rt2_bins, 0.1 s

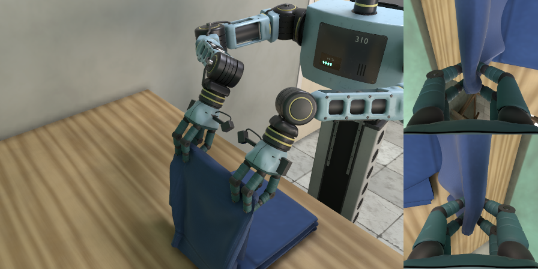R 654 -142 227, 52 -10 -85, 84 -13 53, 3, tips 18 -7 130, 19 13 131, -19 7 131, -19 -11 131. L 695 63 227, 52 -11 -84, -83 16 -54, 3, tips 20 10 128, 19 -9 128, -19 -11 128, -19 5 128. Base. Camera 1172 374 778, -62 -55 -56, -66 75 -1

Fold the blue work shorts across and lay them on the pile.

0 124 128 126 129 127 129 255 128 128 128 128 128 128 128 128 128 128 128 128 123 129 126 128 128 128 255 128 128 128 128 128 128 128 128 128 128 128 128 128 128 128
